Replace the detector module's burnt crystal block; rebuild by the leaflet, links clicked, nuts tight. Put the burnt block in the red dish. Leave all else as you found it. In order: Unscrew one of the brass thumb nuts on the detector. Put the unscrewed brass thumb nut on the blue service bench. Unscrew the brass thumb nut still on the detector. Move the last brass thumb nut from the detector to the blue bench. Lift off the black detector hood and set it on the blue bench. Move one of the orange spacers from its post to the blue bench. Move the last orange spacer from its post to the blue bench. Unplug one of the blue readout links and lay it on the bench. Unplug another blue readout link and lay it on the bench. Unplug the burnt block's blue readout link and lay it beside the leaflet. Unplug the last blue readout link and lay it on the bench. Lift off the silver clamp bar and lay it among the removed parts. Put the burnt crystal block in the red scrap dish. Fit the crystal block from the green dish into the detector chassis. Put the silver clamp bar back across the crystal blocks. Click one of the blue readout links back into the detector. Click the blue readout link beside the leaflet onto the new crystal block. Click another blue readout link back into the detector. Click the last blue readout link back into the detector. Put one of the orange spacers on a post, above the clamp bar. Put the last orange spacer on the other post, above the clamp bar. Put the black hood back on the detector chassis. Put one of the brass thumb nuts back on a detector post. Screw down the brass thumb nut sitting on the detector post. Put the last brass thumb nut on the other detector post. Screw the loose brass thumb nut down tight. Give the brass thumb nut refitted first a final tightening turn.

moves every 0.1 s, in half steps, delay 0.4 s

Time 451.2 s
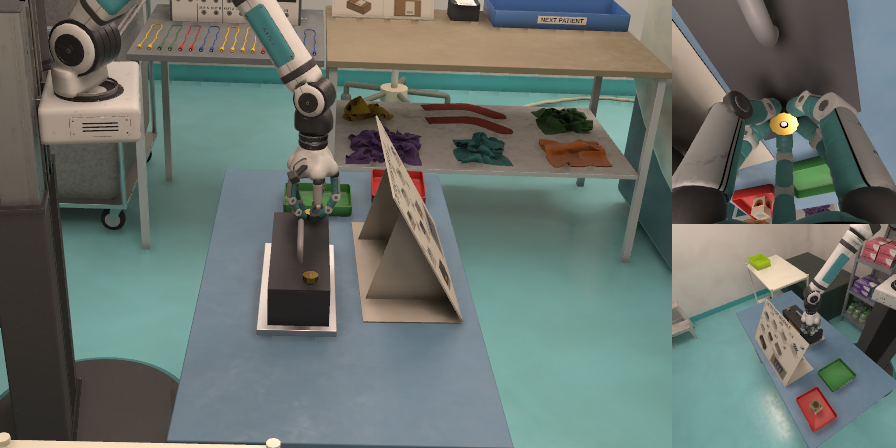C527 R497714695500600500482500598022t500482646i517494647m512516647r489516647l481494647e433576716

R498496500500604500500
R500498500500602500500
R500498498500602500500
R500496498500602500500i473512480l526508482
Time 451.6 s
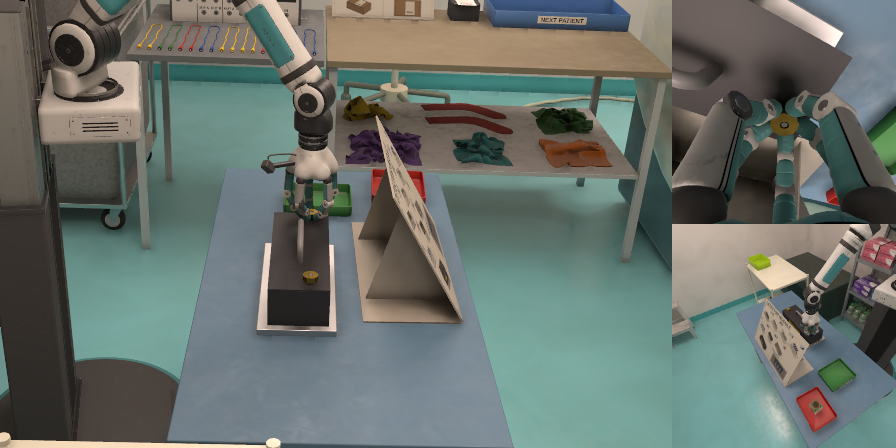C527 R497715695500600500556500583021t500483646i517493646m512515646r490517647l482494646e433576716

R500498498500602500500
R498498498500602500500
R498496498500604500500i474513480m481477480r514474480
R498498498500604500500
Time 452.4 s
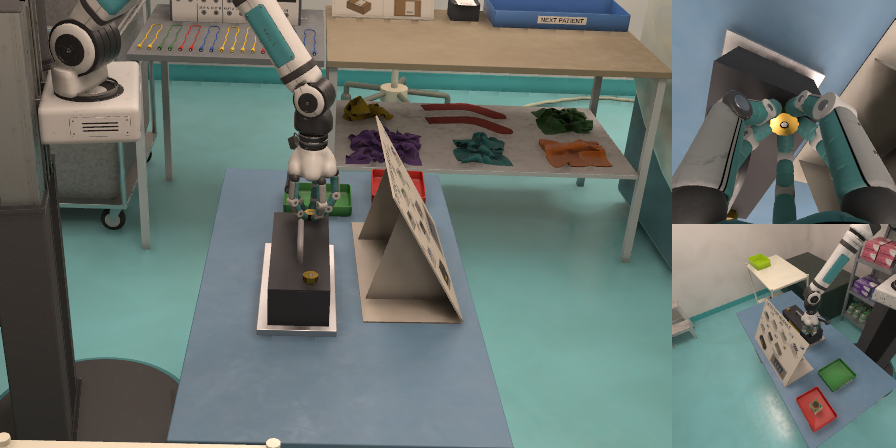C527 R497715695500600500588500452021t500482646i517493646m512515646r490516646l483494646e433576716

R496496496500604500500
R496498498500604500500
R496498498500602500500
R496498498500602502500
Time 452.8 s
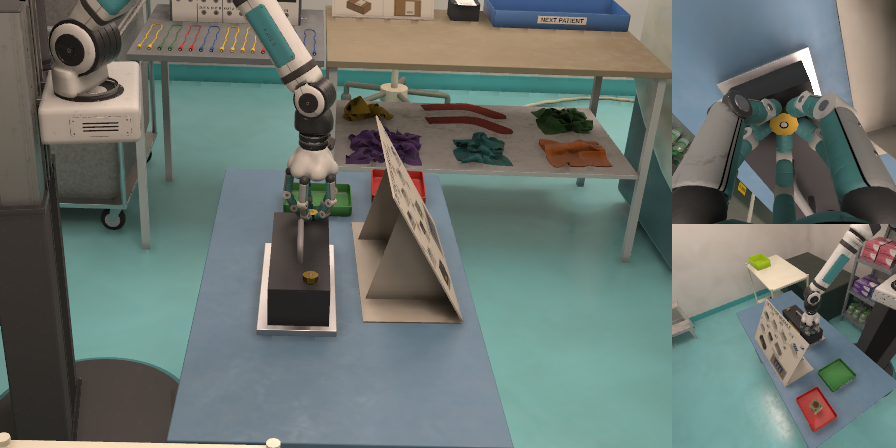C527 R498715695500600500518500402021t500482646i517494646m511516646r489516646l483493646e433576716

R496498498500602502500
R496498498500604500500
R496498498500604500500
R496498498500596500500i474513481
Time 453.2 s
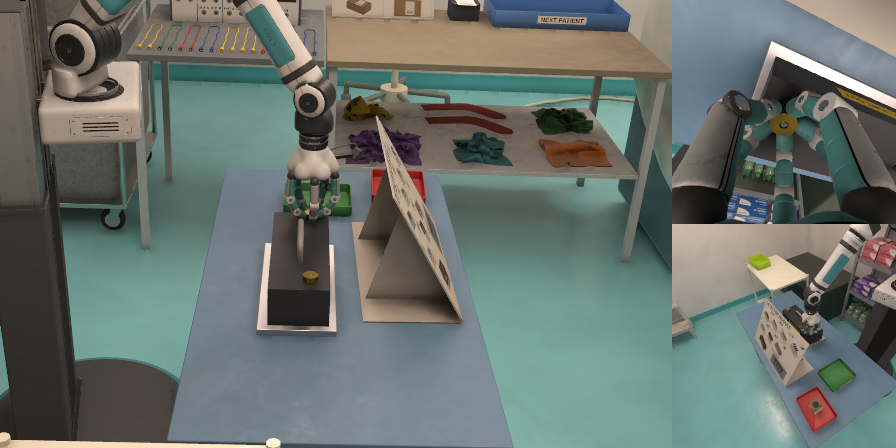C527 R498715695500600500442500418021t500482646i517494646m511515646r489516646l482493646e433576716

R496498498500558500500
R496498498500520500500
hold
hold
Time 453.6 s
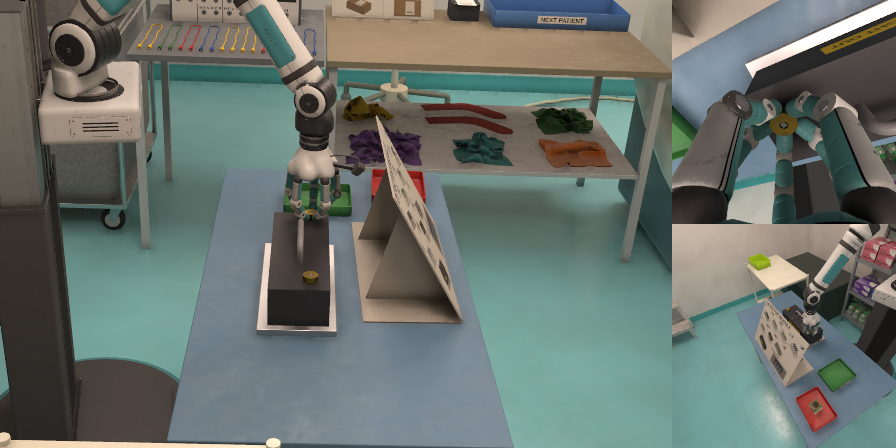C527 R498715695500600500403500474021t500482646i517494646m511515646r489516646l482493646e433576716

R496498500500498500500t500515491i480510487m487481486r511480486l520509487
Rt500505497i493504496m495493496r504493496l507503496
Rt500499500i501500500m500501500r500500501l499500500
R496498500500492500500r500501500
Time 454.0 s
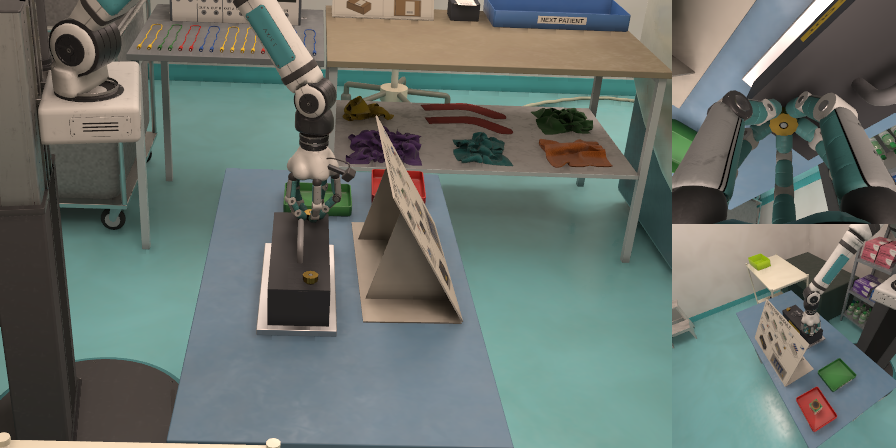C527 R498715695500600500401500511021t500482646i517494646m511515646r489516646l482493646e433576716

R496498500500456500500m500501500
R498498500500418500500t500500499i500500499r500501499l500500499
R498498500500400500500t500498499i502499499m502502499r499502499l498500499
R498498500500396500500t500495499i506498499m503504499r497504499l495499499
R498498500500398500500t500494500i507498500m503504500r497504500l495499500
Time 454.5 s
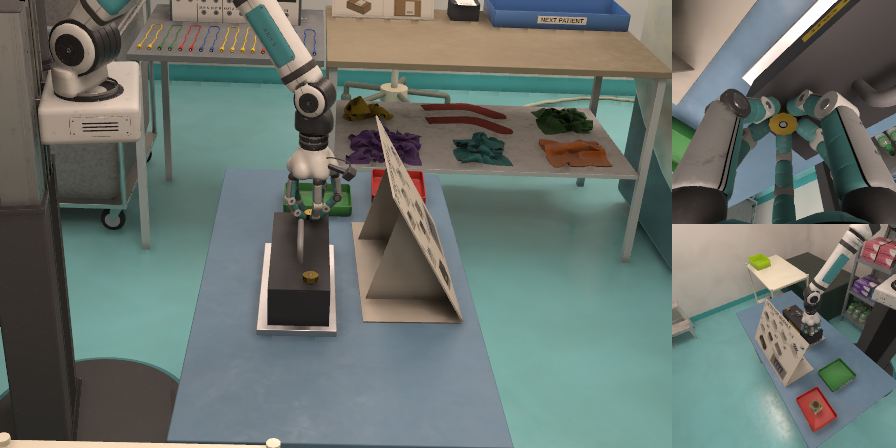C527 R497715695500600500400500503025t500480647i519493647m512517647r488517647l480492647e433576716

R498498500500398500500t500496501i505499501
R498498500500398500500t500499501i502500501r499501501l499500501
R498498500500398500500m501500501
R498498500502398500500
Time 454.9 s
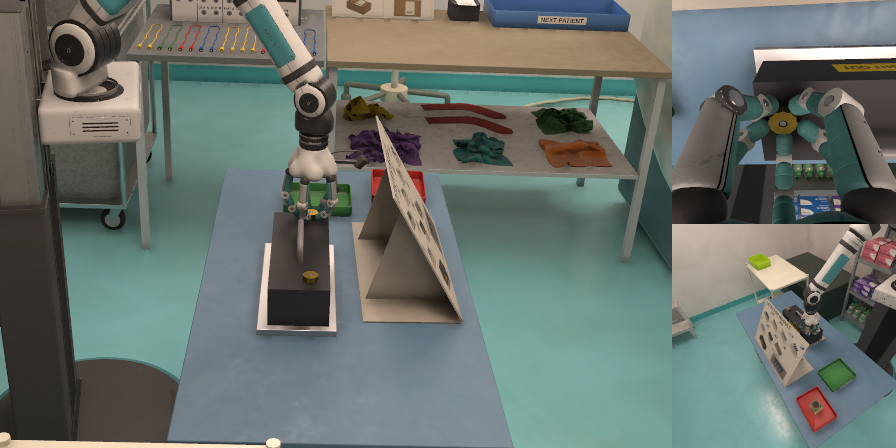C527 R497715695500600500419500441029t500477646i521493646m513518646r487519646l478492646e433576716

R498498498502398500500
R498500498500398500500
R498500500500396500500
R498498502500396500500
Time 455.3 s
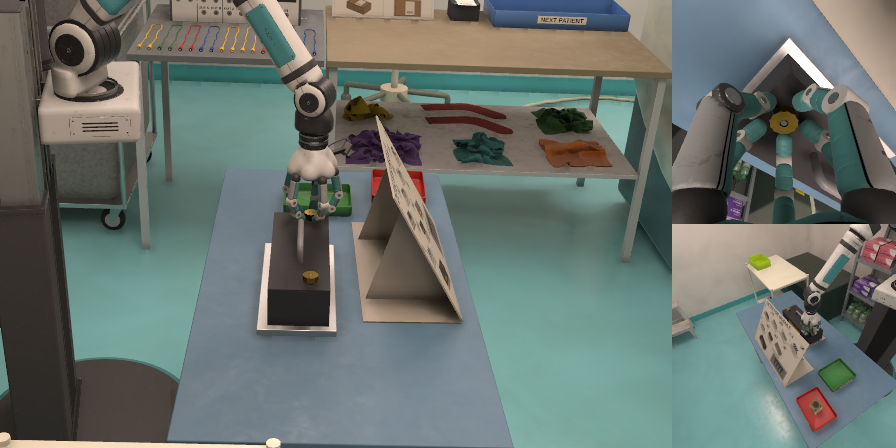C527 R497715695500600499484499401036t500474647i525492647m515521646r484522647l475491646e433576716

R498498500500398500500
R498498500500398500500
R498498500500398500500
R498498500500398500500
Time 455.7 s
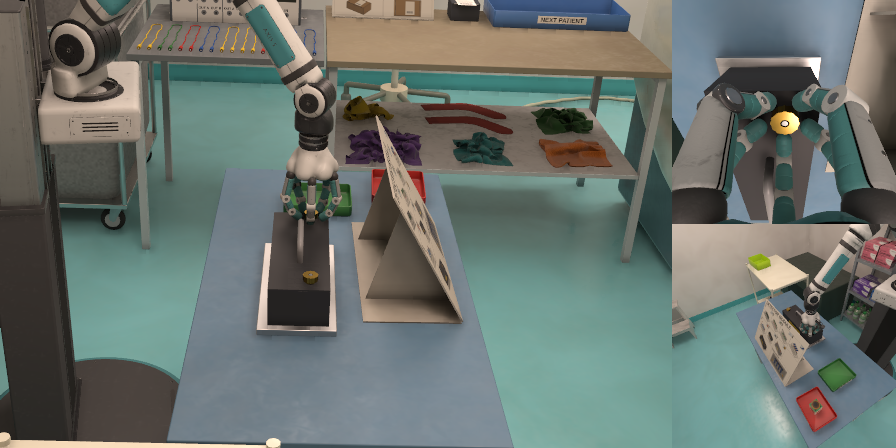C527 R497715695500600500567500426036t500474647i525492647m515521647r485521647l475492647e433576716

R498498500500398500500
R498498500500398500500
R498498500500398500500
R498498500500398500500
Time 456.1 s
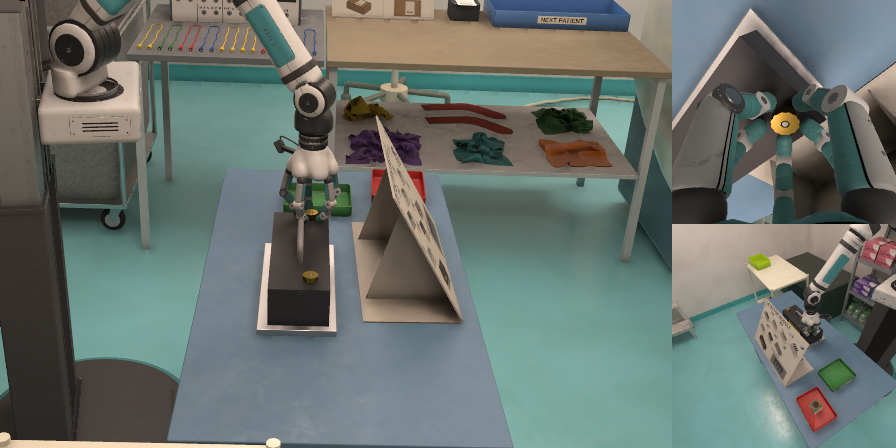C527 R497715695500600500599500486036t500474647i525492647m515521647r485521647l475492647e433576716

R498498500500398500500
R498498500500396500500
R498498500500396500500
R498498500500398500500
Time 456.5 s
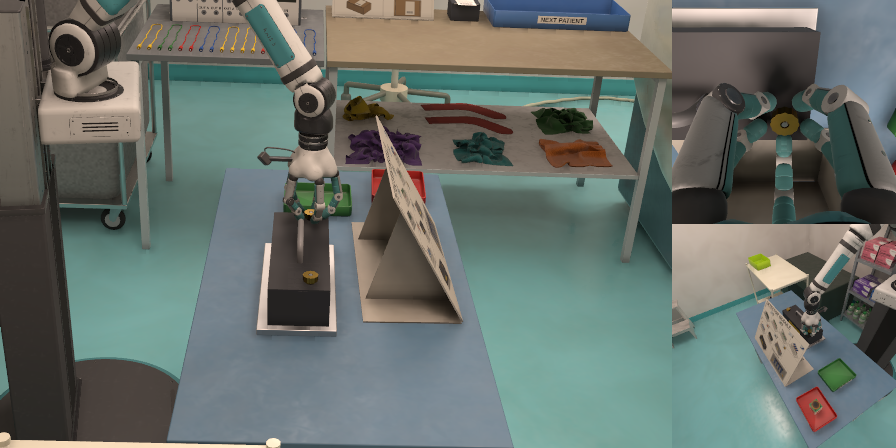C527 R497715695500600500574500568036t500474647i525492647m515521647r485521647l475492647e433576716

R498498500500406500500
R498498500500442500500
R498498500500480500500
hold
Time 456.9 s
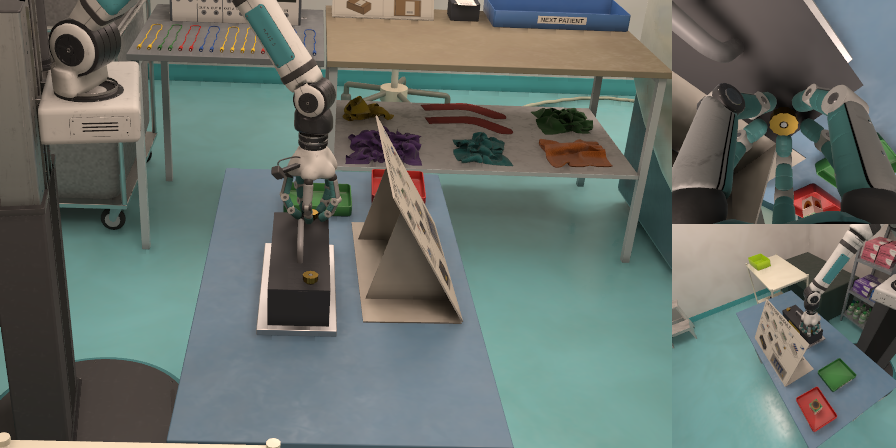C527 R497715695500600500503500600036t500474647i525492647m515521647r485521647l475492647e433576716

hold
Rt500502500i498500500m498498500r502498500l502501500
Rt500505500i495501500m496495500r504495500l505502500
Rt500509500i492502500m495493500r505492500l508503500
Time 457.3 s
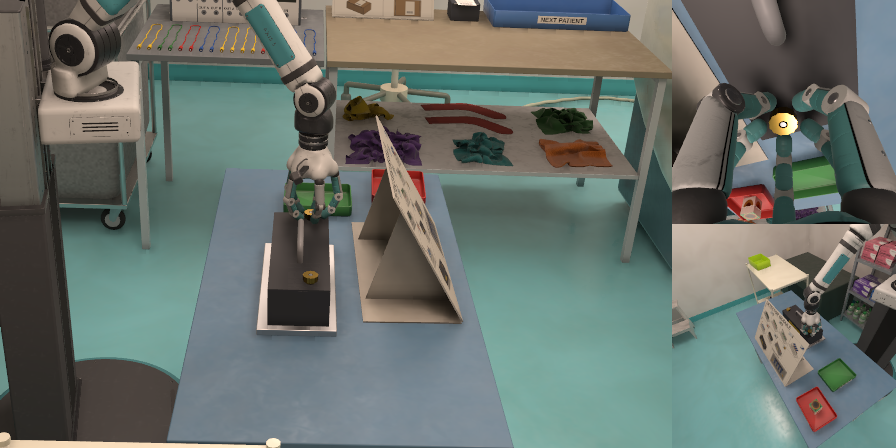C527 R497715695500600500468500595036t500474647i525492647m515521647r485521647l475492647e433576716

Rt500511500i490503500r506491500l510503500
Rt500505500i495502500m496495499r501498499l505502500
R498500498500508500500i498501499m498497498r503496497
R498502500500542500500t500511493i487504492m490487491r510485490l514505491
R498500500500580500500t500519488i476508483m483477482r517475482l526507482
R498500500500596500500t500525484i469510477m478472475r521470475l532509476
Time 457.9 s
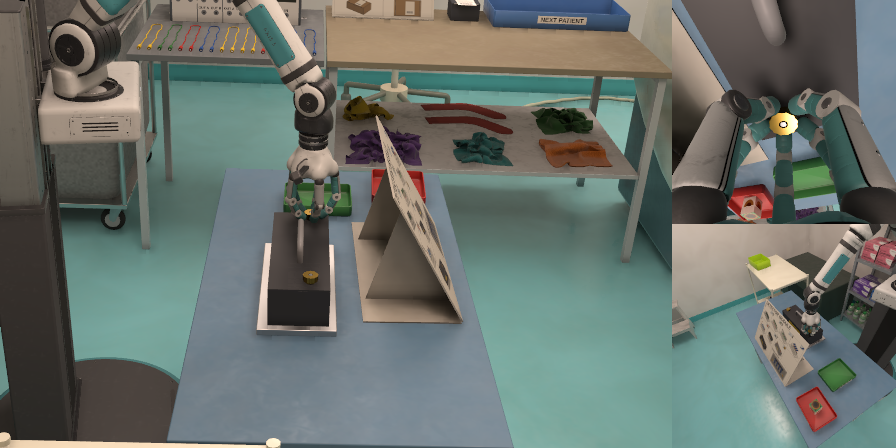C527 R497715695500600500468500595025t500480647i520493647m512516648r488517648l480493647e433576716

R498498500500600500500i470510478r520471476
R498498500500600500500t500523485i471511478m477474476r519471476l531507477
R498498498500600500500m477475476l532506477
R498498498500600500500m476476476l532505478
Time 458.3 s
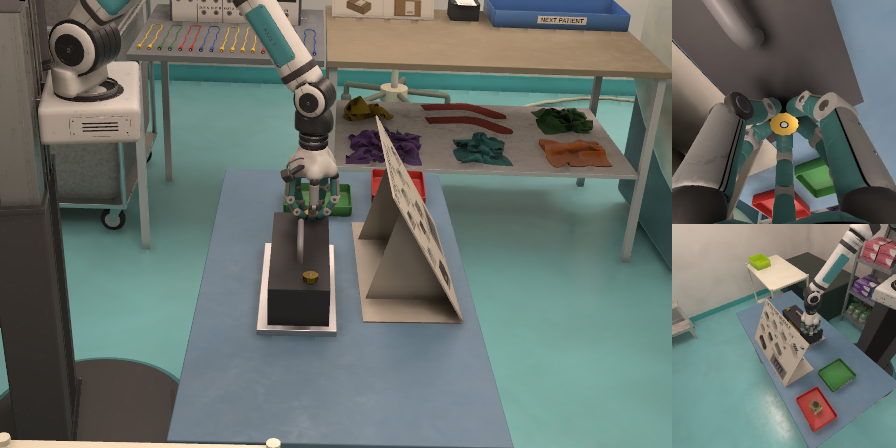C527 R497715695500600500490500599023t500482647i517494647m512515647r489517647l481495647e433576716

R498498498500600500500
R498498498500600500500
R498498498500600500500i472512478r518470476l532505477
R498498498500600500500
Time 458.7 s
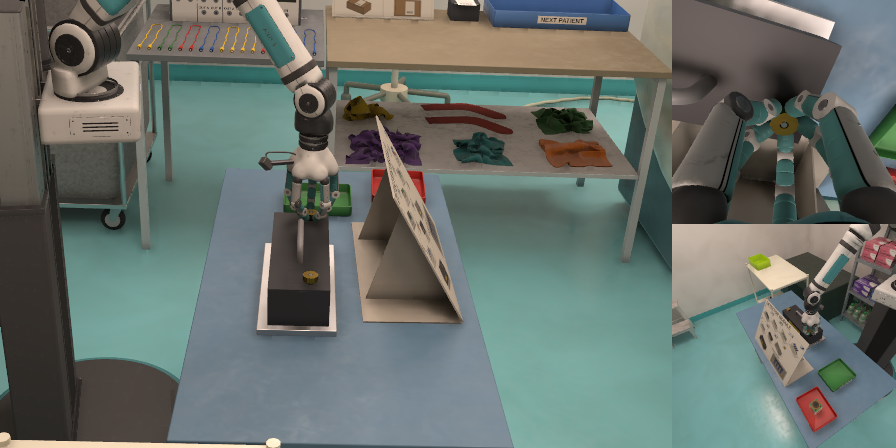C527 R497715695500600500562500579021t500482647i516493646m513513647r490516647l482496646e433576716

R498498498500600500500i472513478m475476476l532504478
R498498498498600500500
R498498498498598500500
R498498496500598500500
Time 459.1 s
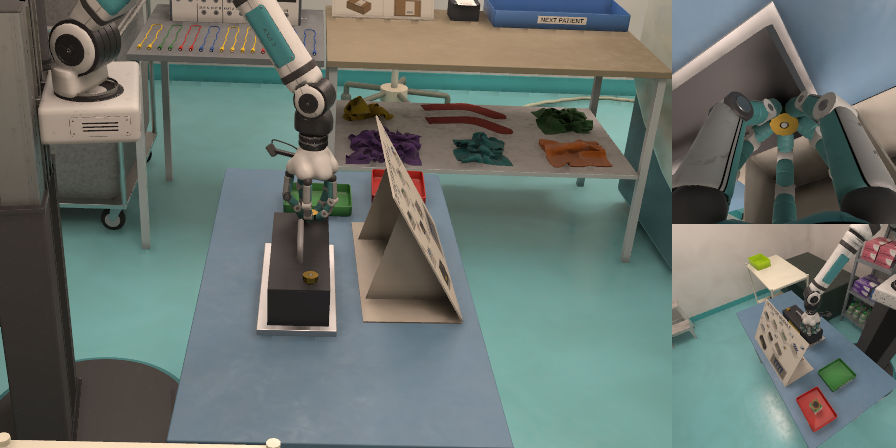C527 R497715695500600500600500504021t500482647i517494646m513514647r490516647l482496646e433576716

R498498496500600500500i471509479r521473477l530509478
R498498498500602500500i470505479m481473476r524477477l528514478
R496498498500602500500i470503479m483472477r526478477l527517478
R496498496500604500500
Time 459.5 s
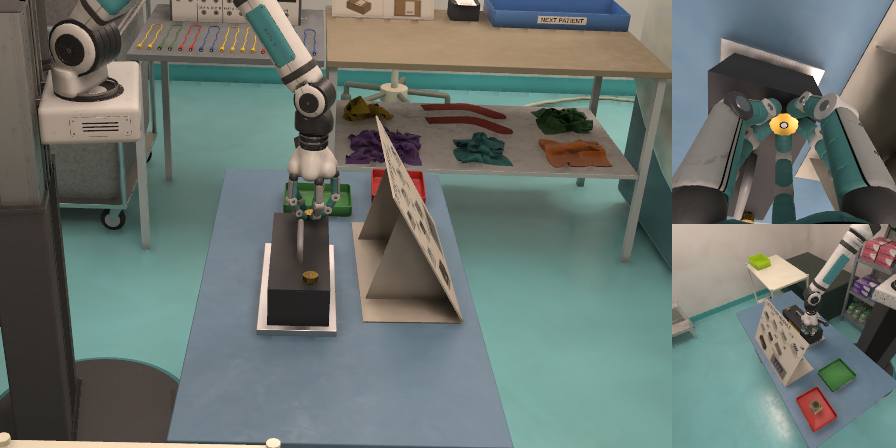C527 R497715695500600499575500434021t500482647i517496646m510515647r487515647l483493646e433576716

R496498496500606500500i469503479m483472476r526478477l528516478
R496498498500606500500
R498498498500604500500
R498498496500604500500m477474476r522476478l528511479
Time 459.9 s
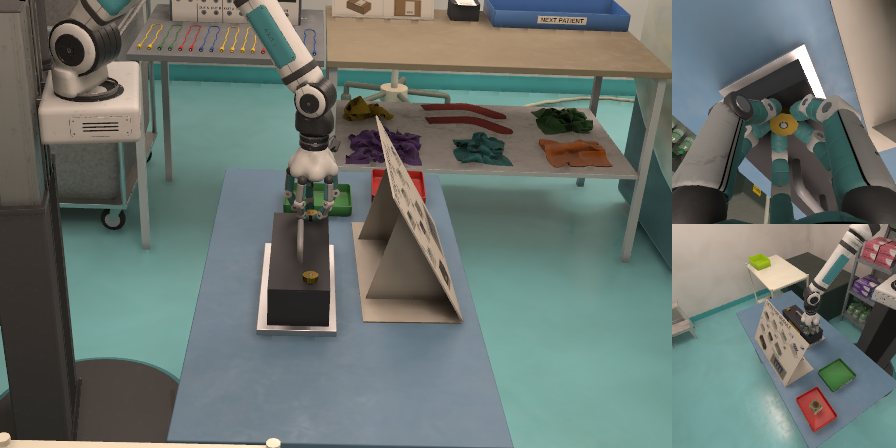C527 R498715695500600500507500400021t500482647i518498646m508516647r485512647l484491646e433576716

R498498496500606500500t500524485i470510478m475476476r519474478l530507479
R496498498498592500500i473514479m472480477r516471478l532501479
R496496498498552500500i475518480m470483478r512469479l533495479
R496496500i479521482m469486479r509468479l535489479
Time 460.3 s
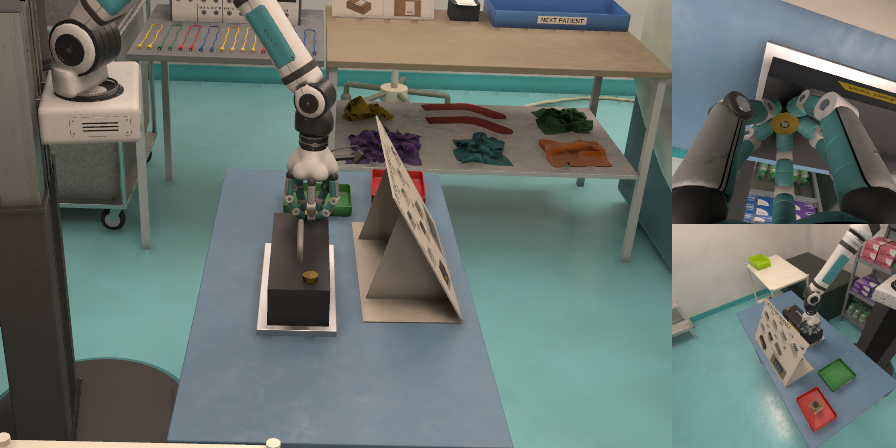C527 R497715695500600500440500420021t500482647i518494646m513514647r490515647l483495646e433576716

Ri481523482m468488479r507468479l536486478
Ri481525482m467488478r507467478l536485477
R496496500500508500500t501524484i481526481m467488478r506466478l537484476
R496496500500534500500t501524484i482526482m467488478l536496476
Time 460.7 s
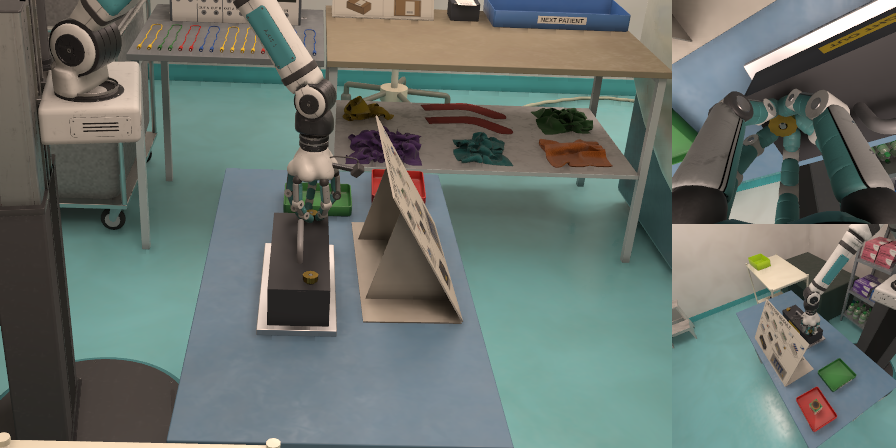C527 R498715695500600500402500480020t500482647i511486644m516506645r497518646l481505645e433576716

R492498506500548500500t501521486i484521485m471484477r510464475l519525483
R494498510500530500500t501521486i484517486m474484479r514464475l520523483
Rt501522485i484507488m477482479l520524482
Ri486498491m482480480l520526481
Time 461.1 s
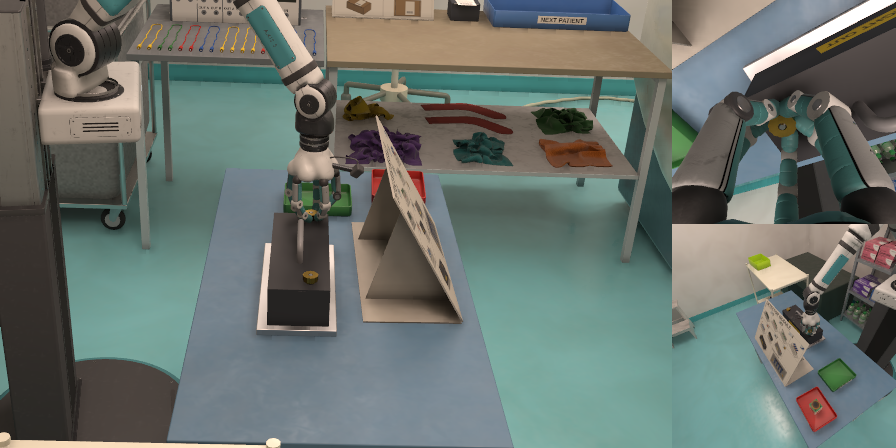C527 R498715695500600500402500481020t500483646i511489644m514509646r494519647l484488646e433576716

Ri486495492r516466474l520527480
Rt500515491i491499495m488486488r513477485l516517487
Rt500504498i498500499m497496498r503494498l504504498
Rt500499500i500501500m499500500r499500500l499500500
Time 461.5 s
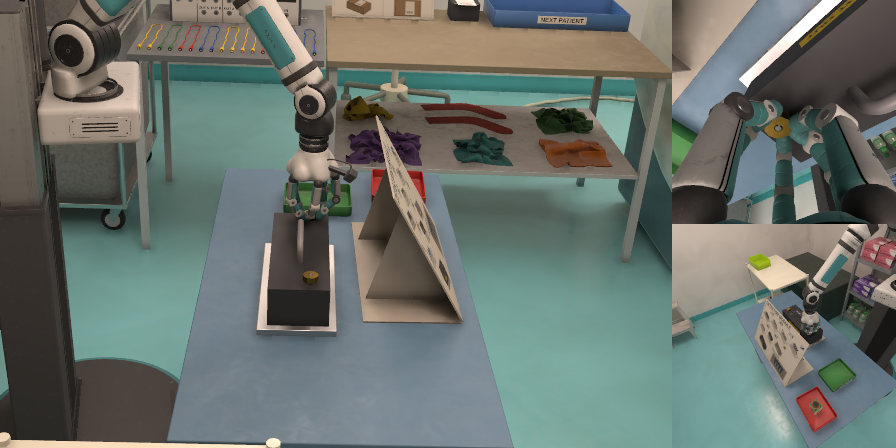C527 R497715693500600500400500505020t500484646i511507641m503515645r487518648l491482643e433576715

Rm499501500l499500500
Rt500500499i499500499m498501499r498500500
Rt500500499i499499499l499501500
R496494506t500498499i501498498m499502498r497503499l497500499
R496474506t500494500i508493501m504505499r496504499l491503501
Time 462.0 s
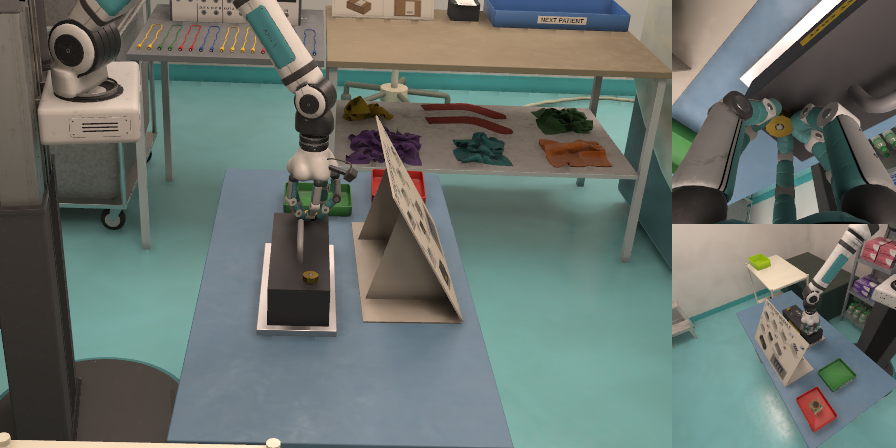C527 R497715694500600500400500505023t500481647i514507643m506516647r488519648l491481643e433576716

R498452498500494500500t500493500i511488502m509506499l489503502
R500434474500474500500i511486503m510504500r498502499l489507502
R499434446500454500500i506491503m506502501l492507502
R499454416500438500500m503500501l496506501
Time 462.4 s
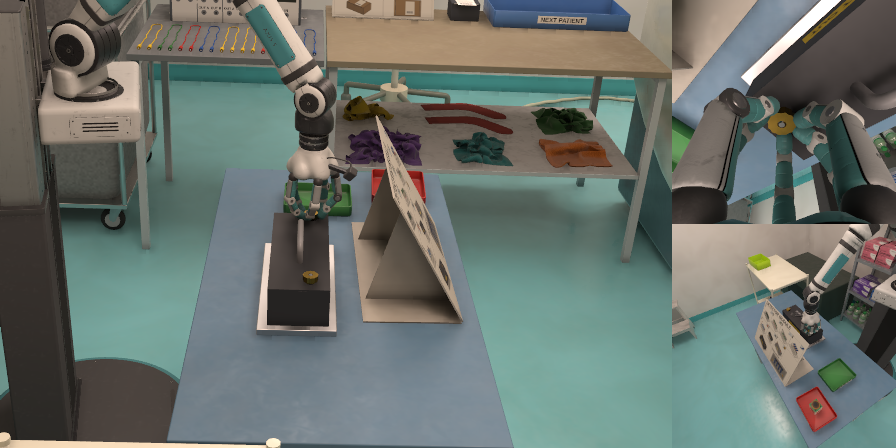C527 R497714695499600500400499505028t500479646i517506642m506519646r486520648l487480644e433576716

R500478396500428500500l498504501
R502494386500422500500
R500498386500420500500i499499500
R498498386500418500500
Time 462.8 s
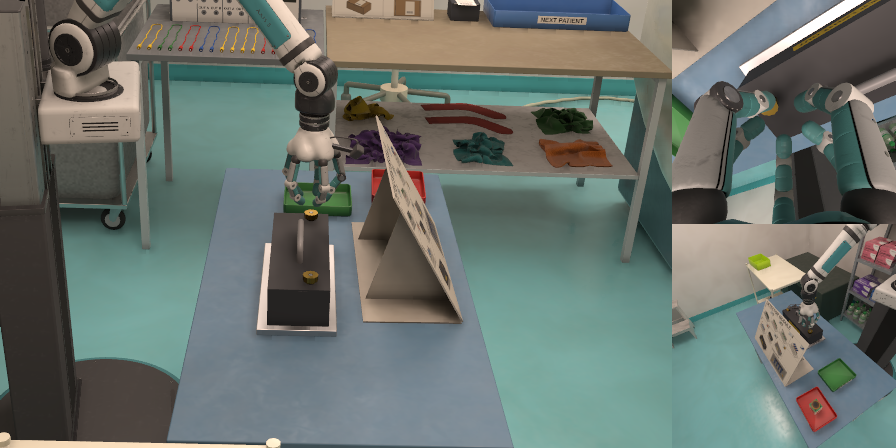C527 R498701687500600500402500480040t500472646i527492646m516523646r483523647l475488646e427571716

R500498388500418500500
R500498388498422500500
R500500392498430500500
R498506406500442500500
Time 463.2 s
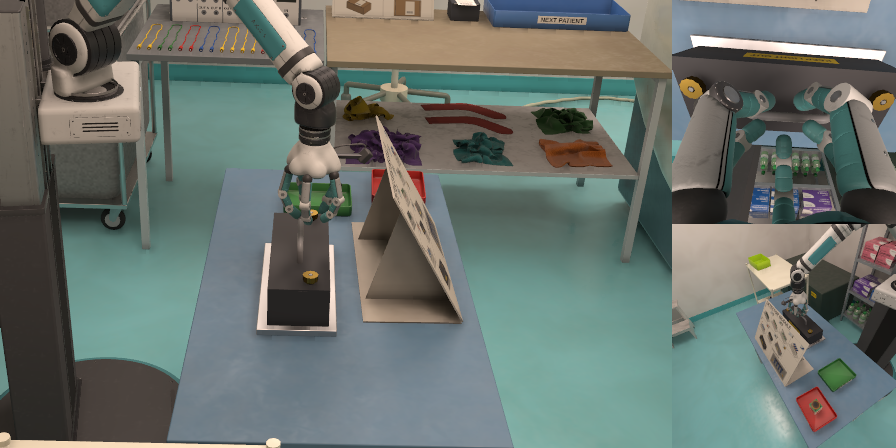C527 R498700661500600500430500428040t500472646i527492646m517523646r483523647l474491647e428575705

R499516430500458498500
R499524466498478498500
R498524494
hold
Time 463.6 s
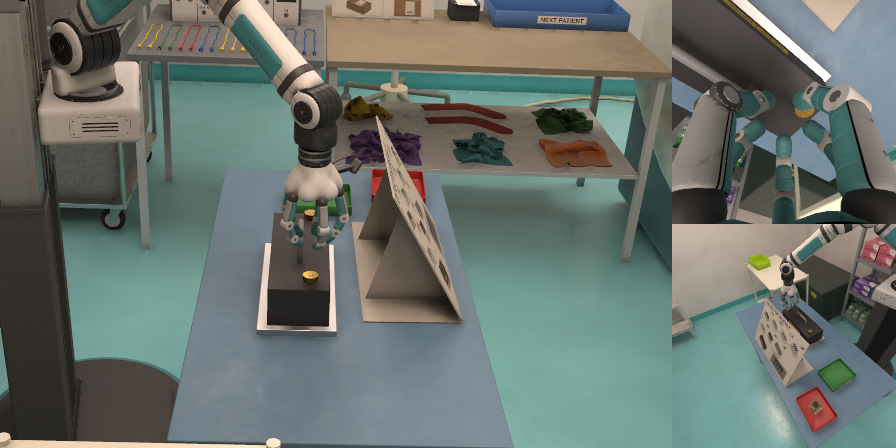C527 R498700637499600500480500402040t500472646i526491646m517523646r483523647l474491647e430584693

hold
R498498502
hold
hold
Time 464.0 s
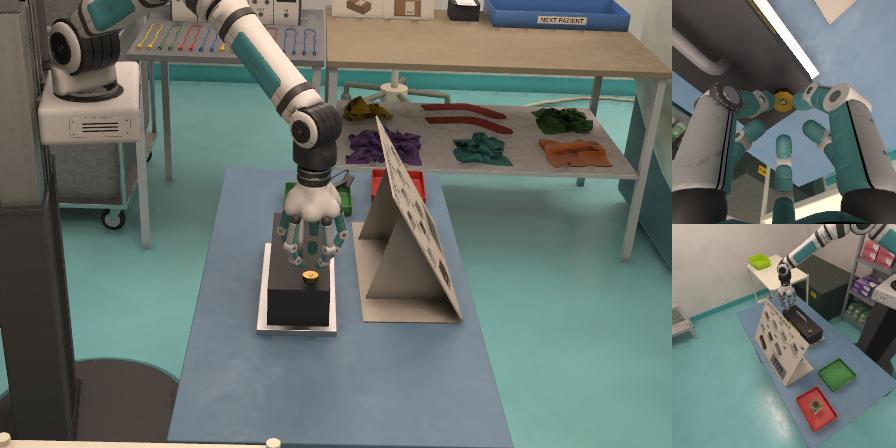C527 R499705630500600500494500400040t500472646i526491646m517523646r483523647l474491647e432591687

hold
hold
R498496502
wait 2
R498518504
R498540504
R498544502
R498532500
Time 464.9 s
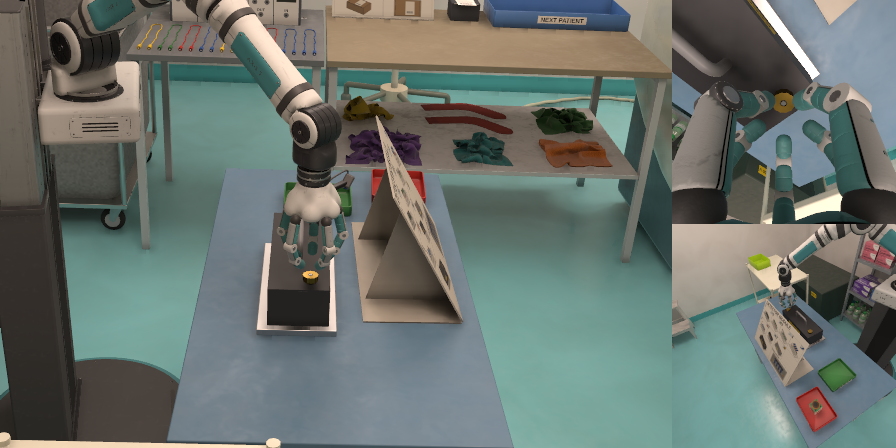C527 R499705630500600500494500400040t500472646i526491646m517523646r483523647l474491647e432591687

R496518502
hold
hold
hold
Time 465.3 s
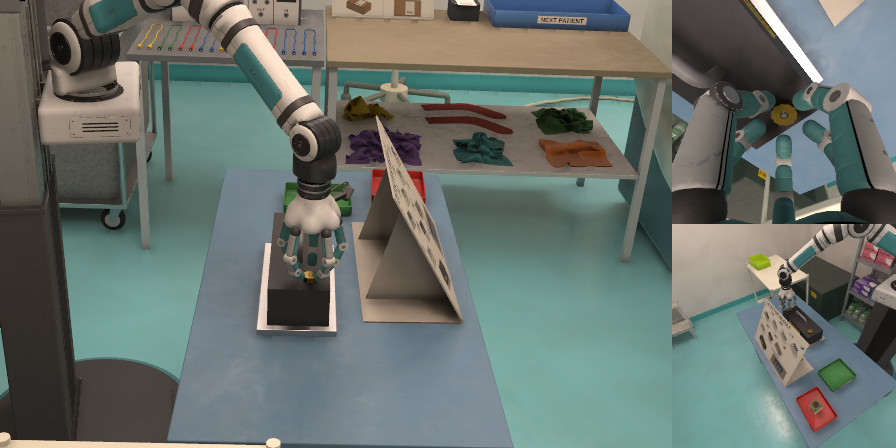C527 R499712630500600500494500400040t500472646i526491646m517523646r483523647l474491647e433594686

Rt500503500i498501500m498498500r502497500l504501500
Rt500507500i494502500m496495500r504495500l507503500
Rt500510500i491503500m495492500r506492500l510503500
R498496502500502500500t500511500i489504500m494491500r507491500l511504500
R498498502500500500500t500505500i490503500m494491500r505494500l506502500
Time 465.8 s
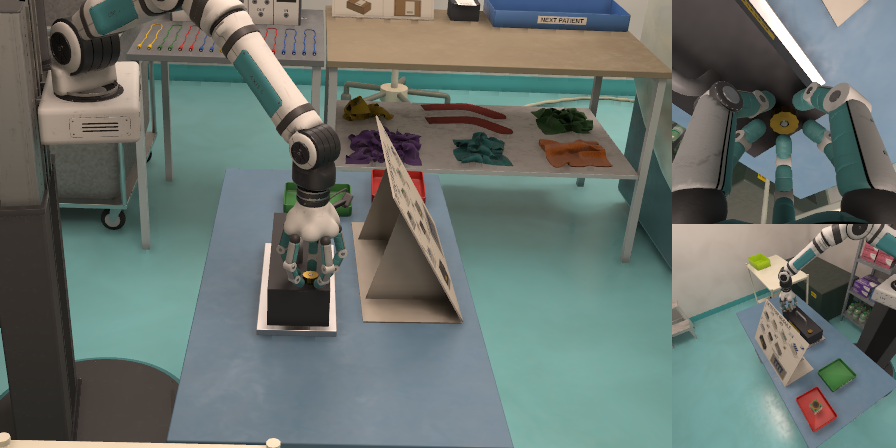C527 R499715630500600500494500400040t500472646i526491646m517523646r483523647l474491647e434595685

Rt500502499i498501499m499499499r502498499l503501498
Rt500510494i487504492m492489492r509488491l515505491
R498500502500506500500t500519488i476508482m486480482r516478482l526509481
R498498500500538500500t500524485i470510477m481474477r519473476l532511476
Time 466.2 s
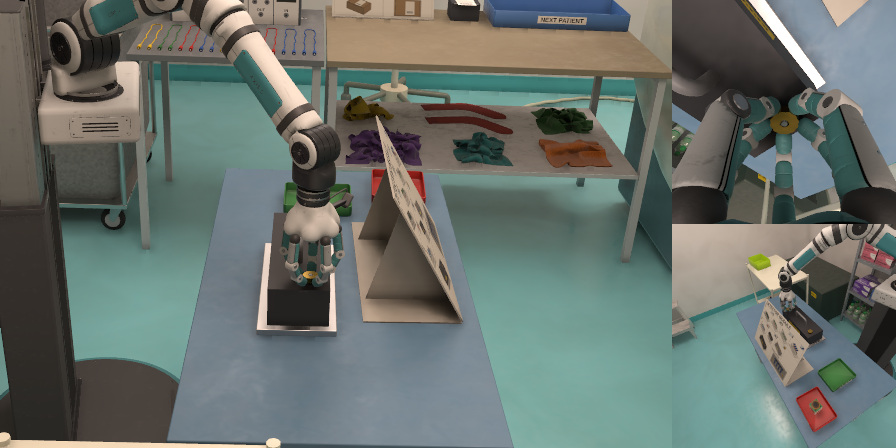C527 R499715630500600500494500400027t500480647i521493647m513518647r487518647l481493647e434595685

R498496500500570500500t500523485m482475478
R498496500500584500500r517474478l531508478
R498496500500588500500m479477479l531506478
R498496500498588500500i472512479m477479479r515473479l531504478
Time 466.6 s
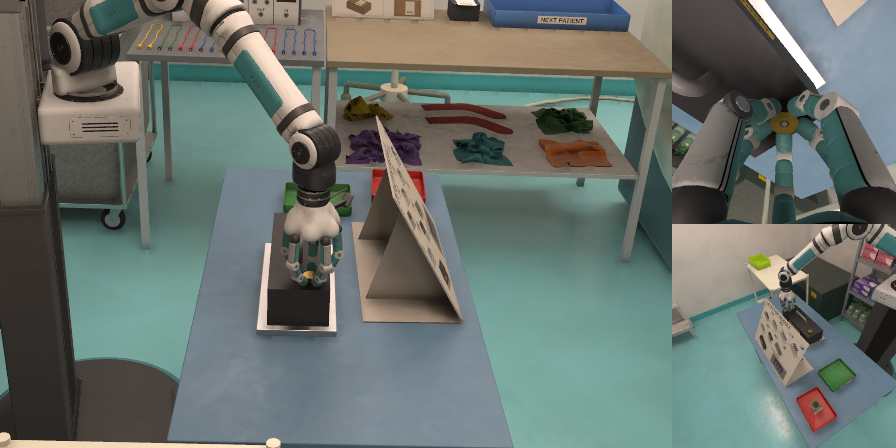C527 R499715630500600500493500400023t500482647i518494647m511516647r488516647l482494647e434596685

R498494500498580500500i474516480m475482480r512471479l533499478
R498494500500550498500t500522486i476518480m473483480r510470479l533496478
R496494500500518498500i476519480m473484480l533495478
Ri476519480m472484480r509469479l534494478
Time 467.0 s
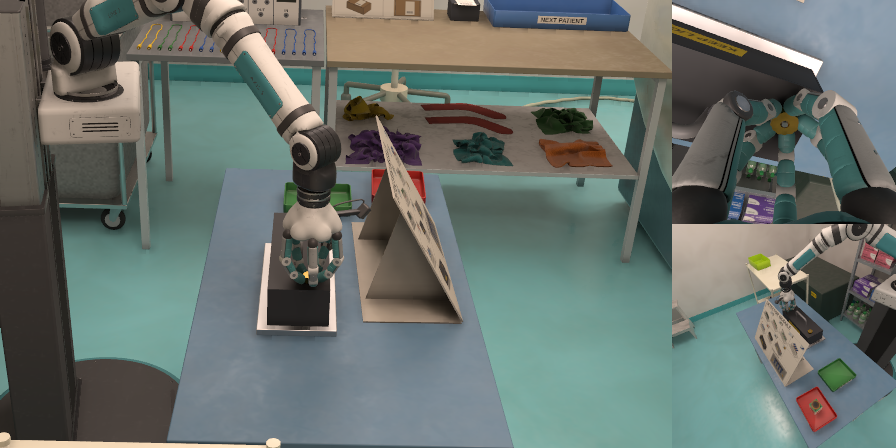C527 R499715630500600501438500422021t500483646i516490645m515511645r493517646l482500646e434596685

hold
Rt500517490i479512485m480484485r511478485l528499483
Rt500506497i493505496m493495496r504492496l510500496
Rt500500499i500499500m501500500r501501500l500501500
